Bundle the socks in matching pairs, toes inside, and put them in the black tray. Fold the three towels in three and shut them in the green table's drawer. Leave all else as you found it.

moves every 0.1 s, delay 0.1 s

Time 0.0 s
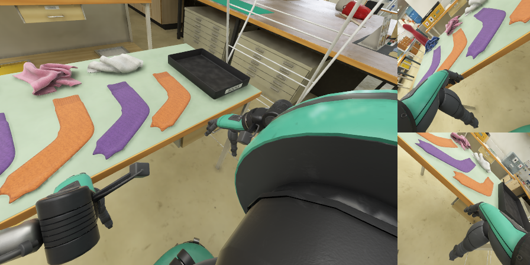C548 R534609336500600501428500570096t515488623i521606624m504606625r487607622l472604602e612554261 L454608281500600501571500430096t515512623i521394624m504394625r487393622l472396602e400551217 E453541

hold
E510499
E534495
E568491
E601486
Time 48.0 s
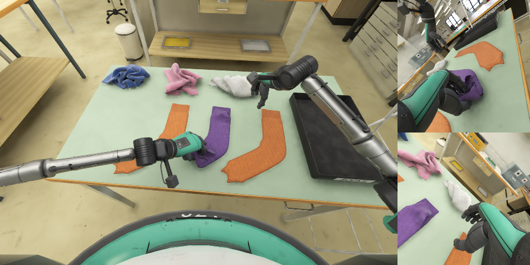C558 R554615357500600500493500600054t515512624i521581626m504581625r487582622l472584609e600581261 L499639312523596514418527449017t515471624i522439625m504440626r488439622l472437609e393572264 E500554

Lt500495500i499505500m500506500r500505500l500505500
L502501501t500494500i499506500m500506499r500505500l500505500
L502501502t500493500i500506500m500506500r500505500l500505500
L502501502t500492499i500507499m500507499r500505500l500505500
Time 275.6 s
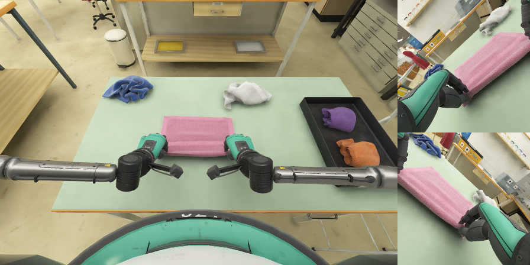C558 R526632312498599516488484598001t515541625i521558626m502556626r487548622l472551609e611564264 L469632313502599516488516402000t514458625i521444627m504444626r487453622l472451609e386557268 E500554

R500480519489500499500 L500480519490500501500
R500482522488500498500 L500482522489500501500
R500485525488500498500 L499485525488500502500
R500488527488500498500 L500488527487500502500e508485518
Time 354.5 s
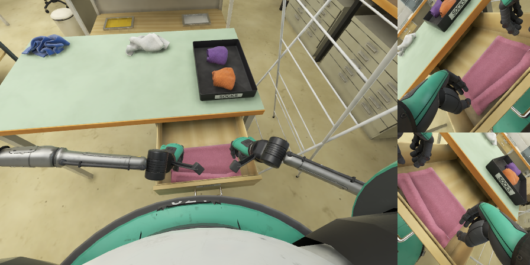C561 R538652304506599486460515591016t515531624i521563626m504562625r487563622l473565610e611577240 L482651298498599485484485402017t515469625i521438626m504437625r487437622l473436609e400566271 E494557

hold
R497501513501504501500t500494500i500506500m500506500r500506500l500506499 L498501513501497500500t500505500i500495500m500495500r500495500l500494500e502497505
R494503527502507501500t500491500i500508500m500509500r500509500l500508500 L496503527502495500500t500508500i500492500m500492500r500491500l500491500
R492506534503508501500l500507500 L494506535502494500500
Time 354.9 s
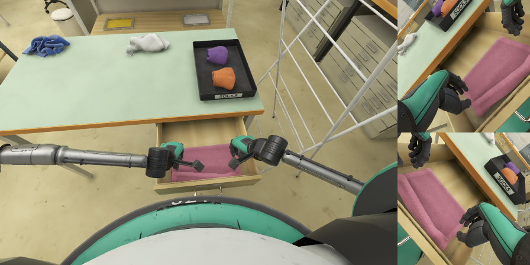C561 R536652309505599487465514593026t515527624i521567626m504567625r487568622l473570609e608580242 L481652304498599487487487402025t515473625i521433626m504433625r487433622l473431610e401565274 E494557

R492508534503507500500 L494509534502494500500m500496500
R494513531502506500500 L495513531502495500500
R495518527502506501500 L496518527502495500500e511506505
R496522521502506501500 L496522521502495500500e512507504
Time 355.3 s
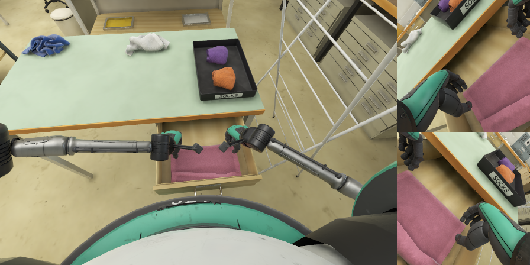C561 R534658322503599489474511596033t515523624i521570626m504571625r487572622l473573609e599588246 L479657317499599489495489401032t515477625i521430626m504429625r487429622l473427609e405567275 E494557

R497523516502505500500 L497522516502496499500
R499520511 L498520510
R499517506 L499517506
R500510502 L500510502
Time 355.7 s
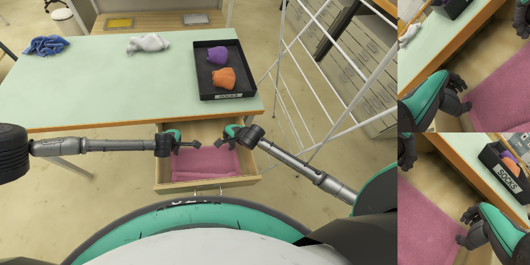C561 R533666327502600491478510597033t515523624i521571626m504571625r487572622l473573609e594592248 L478665321500599490498490401033t515477625i521430626m504429625r487429622l473427609e408570275 E494557

hold
hold
hold
R500503501e501499503 L500503501t500501500i500499500m500499500l500499500
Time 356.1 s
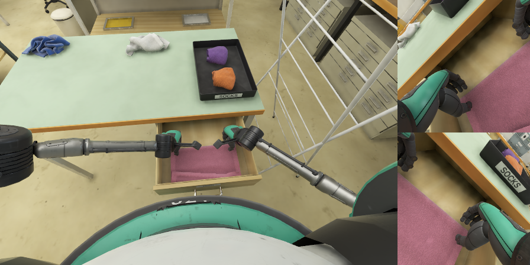C561 R533667327502600491478509597033t515523624i521570626m504571625r487572622l473573609e593592248 L478667322500600490498490400033t515477625i521430626m504429625r487428622l473427609e409571275 E494557

R500506502 L500506502
R500508502 L500508502
R499508501 L500508501
R499508501 L500508500
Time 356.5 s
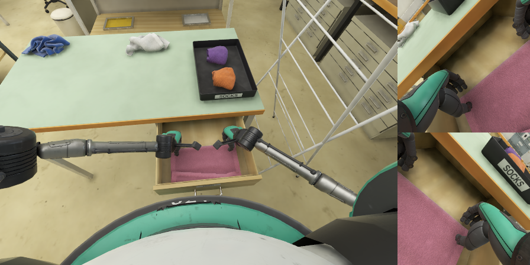C561 R533670328502600491478509597033t515523624i521570626m504571625r487572622l473573609e592593249 L478670323500600490498490400034t515478625i521429626m504428625r487428622l473426609e410573275 E494557

R500508500 L500508500
R500508500 L499508500
R500508500 L500507500
L500505500
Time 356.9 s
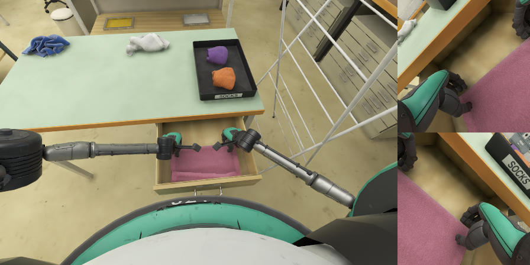C561 R533674328502600491478509597033t515523624i521570626m504571625r487572622l473573609e591594249 L478673323500600490498490400034t515478625i521429626m504428625r487428622l473426609e412575275 E494557

L500502500
hold
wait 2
R500501500499500500500t500503500i500497500m500497500r500497500l500498500 Lt500496500i500503500m500503500r500503500l500502500
Rt500505500i500494500m500495500r500495500l500496500 L500501500499500501500t500494500i500505500m500505500r500505500l500504500
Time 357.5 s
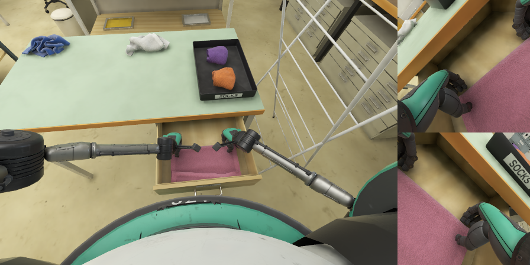C561 R533674328502600491478509597033t515522624i521570626m504571625r487572622l473573609e590594249 L478674323500600490498490400034t515478625i521429625m504428625r487429622l473426609e412575275 E494557

R500501500498500500500m500495500r500495500 L500501500498500501500t500494500m500505500r500506500l500504500
Rt500505500i500494500m500495500r500495500l500495500 L500501500498500500500t500493500i500505500m500505500r500506500l500505500
R500501501498500499500i500494500m500495500r500495500l500495500 L499501501498500500500t500493500i500505500m500505500r500506500l500505500
R500500501498500499500t500505500i500494500m500495500r500495500l500495500 L499501501497500500500t500493499i500505500m500505500r500506500l500505500e502496505
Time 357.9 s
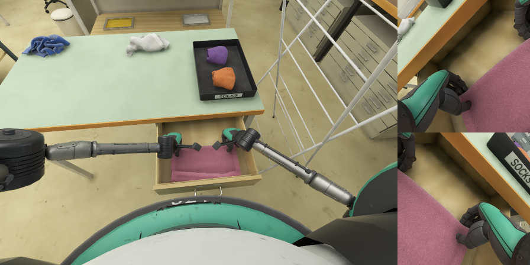C561 R533674328503599488478512597022t515526624i521563626m504564625r487564622l473567610e590593251 L478674323500599488498488401022t515473625i521436626m504435626r487437622l472432610e412574275 E494557

R500501501497500499500t500505500i500494500m500495500r500495500l500494500 L500501501497500500500t500492499i500506500m500506500r500506500l500506500
R500501501497500500500t500506500i500493500m500495500r500495500l500494500 L500501501497500500500t500492499i500506500m500506500r500506500l500506500
R500501501496500499500t500506500i500493500m500495500r500495500l500494500 L499501501496500500500i500506500m500506500r500506500l500506500
R500501501495500499500t500507499i500492499m500495500r500495500l500494500 L499501501496500500500t501494500i500506500m500506500r500506500l500506500
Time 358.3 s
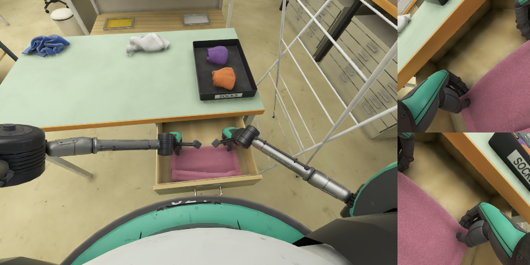C561 R533674328504599484478517596013t515529625i521557627m504558626r487558622l473560610e589593252 L478674323500599483498483401011t514467625i521442626m504442626r487444622l472440610e413573277 E494557

R500501501495500499500t500508499i500491498m500494499r500495500l500494500 L499501501495500501500t501493499i500507499m500506499r500506500l500506500
R500501501494500499500t500504499i500491498m500494499r500494500l500494500 L499502502494500501500t501492499i500508499m500506499r500506500l500506500
Ri500496499m500494499r500494500l500494500 L499501501495500500500t500495499i499508499m500506499r500505499l500506500
Ri500498499m500494499r500494500l500495499 Lt500496499i499507499m500506500l501506500
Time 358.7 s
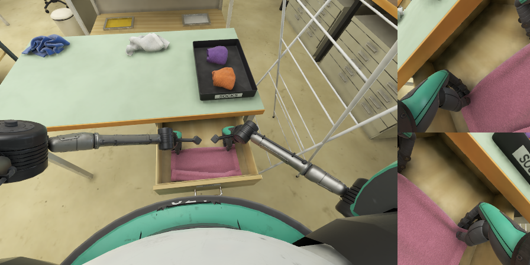C561 R532674328505597476478524595009t515528626i521551626m504554626r487551622l472552610e588593255 L478674323500597476498476403004t515466626i522447626m504448626r487451622l472447610e415572278 E494557

R501501500500500499500m500493499 Lt500494499i499504499m500502500
Rt500507499i500498499m500498499 Lt502478493i499511496m501504497
Rt501523494i499490496m500495497 Lt504464485i498518492m501508495
Rt503538485i498482492m501491494 Lt506455476i497525488m501512493
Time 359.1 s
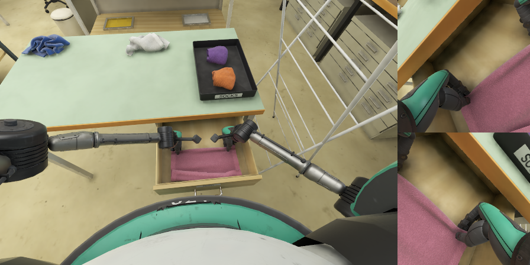C561 R533674329505597476479524595007t516528626i521549625m504552626r487548622l473549609e588593256 L478674323500597475498475403000t515464625i521449626m504449626r487453621l473451610e415572279 E494557

Rt505547477i497477488m501487493
R500500500
Rr500499500 Lt506456476i497524487m503511494
Rt505544477
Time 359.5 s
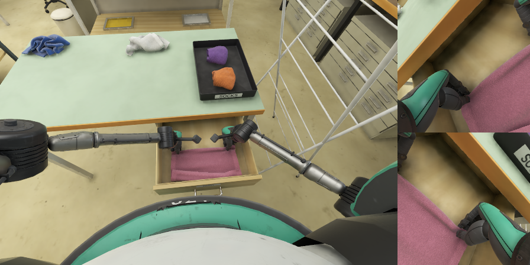C561 R533674329506597476479524595003t516532625i521550625m501551625r487547622l473549609e588593255 L478674323500597475498475403000t515462625i521450626m503451625r487453621l473451610e415572278 E494557

Ri497476487m504487493 Lm502512494
Li496526487
hold
hold
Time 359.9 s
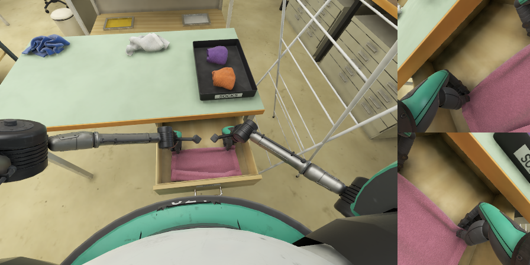C561 R533674329506597476478524595003t516532625i522550626m501551626r487547622l473549609e588593255 L478674323500597475498475403000t516461625i522449626m502451626r487453621l473451610e414572278 E494557

Rt504544477
R500498500 L499499500
R500492500501500500500 L499492500501500500500t505457476
R501484500502500501500 L499484500502500500500
R501476500503500501500 L500477500503500500500
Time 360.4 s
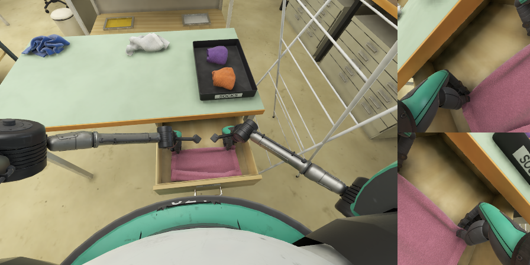C561 R533672328505597477478523595003t517532625i522550626m501550626r487547622l473549609e590593254 L478671323500597476498476403000t516462625i522449626m502451625r487453621l473451610e413571278 E494557

R500472500503500501500 L500473500503500500500e488487502
R500468500503500501500 L500469500504500500500e487485502
R500466500504500501500 L499466501505500500500e486485500
R500465501505500501500 L500465501505500500500e487486499
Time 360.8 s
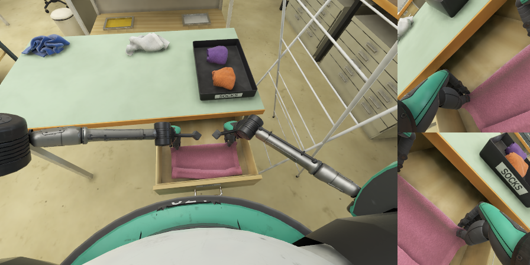C561 R533660329504598482478518596003t517533625i522551626m501551626r487547622l473549609e595590253 L478660323500598482498482402000t516461625i522449626m502451625r487453621l473451610e407565278 E494557

R500466501505500501500 L500465501504500500500e488486499
R500466502504500501500m504487493 L500465502504500500500e489486500
R500466505504500501500 L499466504505500500500
R499466508504500501500 L499467507505500500500
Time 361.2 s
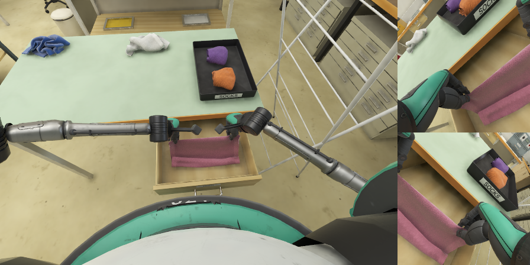C561 R533646330502599489478511597003t517533625i522551626m501551626r487547622l473549609e599587252 L478645324500599489498489401000t515461625i522449626m502451626r487453621l473451610e402559278 E494557

R499466510505500501500 L499467510505500500500
R499468512505500501500 L499468513504500500500
R499469514505500501500 L498469514504500500500e496485503
R499470516504500501500 L498470516505500500500e497485504
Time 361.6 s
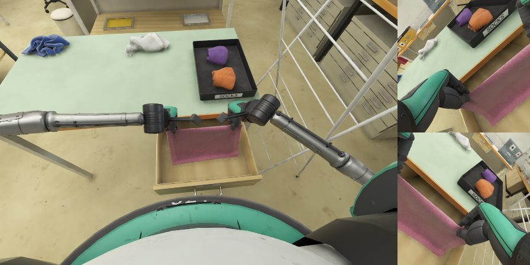C561 R532632334501600496478504597003t517533625i522551626m501551626r487547622l473549609e600585255 L477632329500600496498496400000t515461625i522449626m502451626r487453621l473451610e399554278 E494557

R498472518504500501500 L498471517505500500500
R498475518504500501500e499496513 L498475518504500500500m503512493
R498479517504500501500 L498479517503500500500
R499484515503500501500 L498484515503500500500
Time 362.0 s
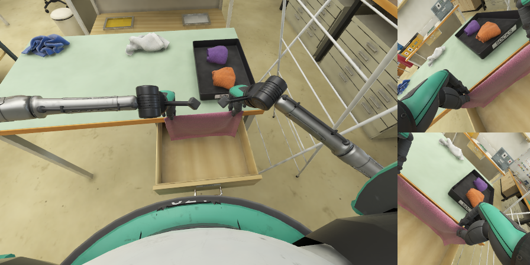C561 R531621342500600502478498597003t517534625i522552626m501551626r487547622l473549609e600583260 L476620336500600502498502400000t515461625i522449626m503451626r487453621l473451610e398549279 E494557

R499489511502500501500 L499489511
R499494506 L499494506501500500500
hold
hold
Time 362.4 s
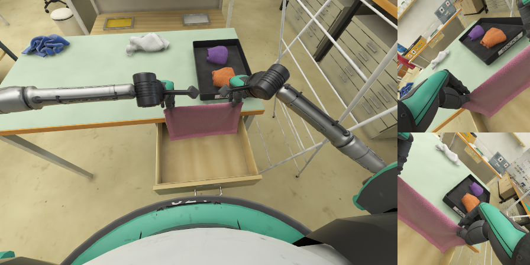C561 R531617346499600505478495597003t517534625i522552626m501551626r487547622l473549609e599583262 L476617340500600504498504400000t516461625i522449626m503451626r487453621l473451610e398548280 E494557

hold
hold
hold
hold
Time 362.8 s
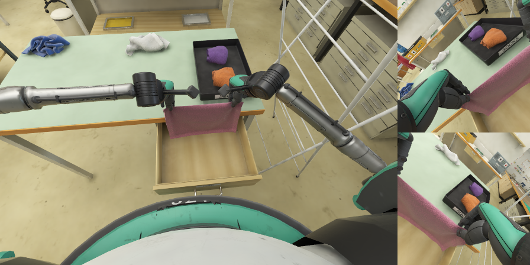C561 R531617346499600505478495597003t517534625i522552626m501551626r487547622l473549609e599583262 L476616340500600505498505400000t516461625i522449626m503451626r487453621l473451610e398548280 E494557

L500500499
hold
hold
hold
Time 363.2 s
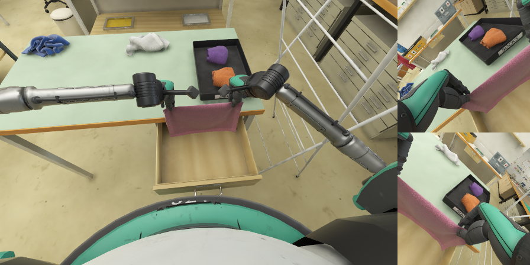C561 R531617346499600505478495597003t517534625i522552626m501551626r487547622l473549609e599583262 L476617340500600505498505400000t516461625i522449626m503451626r487453621l473451610e398548280 E494557

L500500500
hold
hold
hold
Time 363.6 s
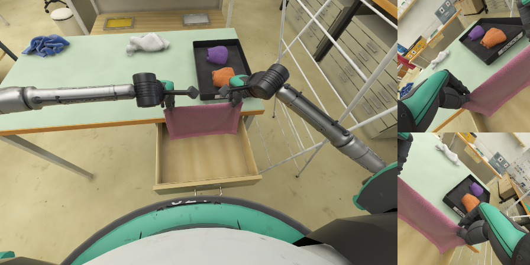C561 R531617346499600505478495597003t517534625i522552626m501551626r487547622l473549609e599583262 L476617340500600505498505400000t516461625i522449626m503451626r487453621l473451610e398548280 E494557

hold
hold
hold
hold
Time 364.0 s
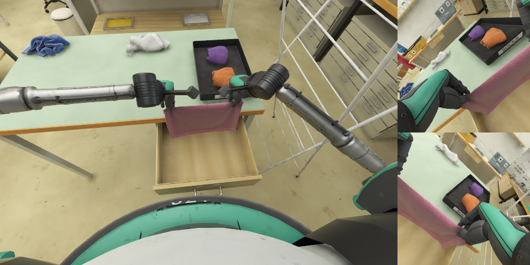C561 R531617346499600505478495597003t517534625i522552626m501551626r487547622l473549609e599583262 L476617340500600505498505400000t516461625i522449626m503451626r487453621l473451610e398548280 E494557

hold
hold
hold
hold
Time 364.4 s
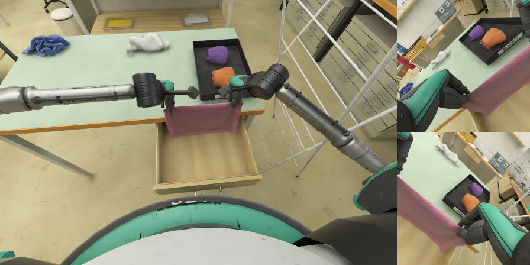C561 R531617346499600505478495597003t517534625i522552626m501551626r487547622l473549609e599583262 L476617340500600505498505400000t516461625i522449626m503451626r487453621l473451610e398548280 E494557

hold
hold
hold
hold
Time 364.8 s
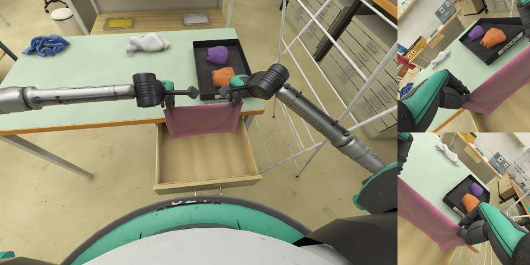C561 R531617346499600505478495597003t517534625i522552626m501551626r487547622l473549609e599583262 L476617340500600505498505400000t516461625i522449626m503451626r487453621l473451610e398548280 E494557

hold
hold
hold
hold
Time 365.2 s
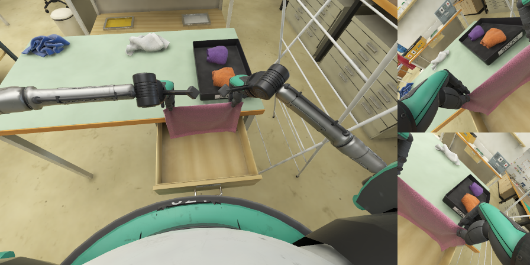C561 R531617346499600505478495597003t517534625i522552626m501551626r487547622l473549609e599583262 L476617340500600505498505400000t516461625i522449626m503451626r487453621l473451610e398548280 E494557

R500503503501500500500 L499503503501500500500
R500508505 L499507506
R499514507501500500500 L499512508502500500500
R499518507502500500500 L499516507
